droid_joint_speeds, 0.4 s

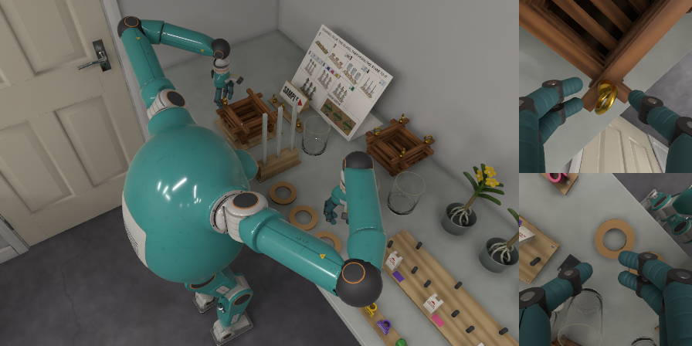R joints 95 102 -68 134 112 -89 -80, 305 -313 206, -1 -1 -100, -70 71 0, 25, tips 0 -22 146, 12 21 147, -12 20 146. L joints 68 112 -62 130 -77 75 -106, 307 396 129, 0 1 -100, -80 -60 0, 46, tips 0 32 145, 12 -31 147, -12 -31 146. Torso joints 474. Base. Camera -232 -705 1178, 34 53 -78, 85 -53 1

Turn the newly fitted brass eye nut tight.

[0.00, 0.00, 0.00, 0.00, 0.00, 0.00, 0.00, 0.80, 0.000, 0.000, 0.000, 0.000, 0.000, 0.000, 0.000, 0.000, 0.000, -0.07, 0.00, 0.10, 0.00, 0.04, 0.03, 1.97, 0.64, 0.000, 0.000, 0.000, 0.000, 0.000, 0.000, 0.000, 0.000, 0.000, 0.000, 0.000, 0.000, 0.000]
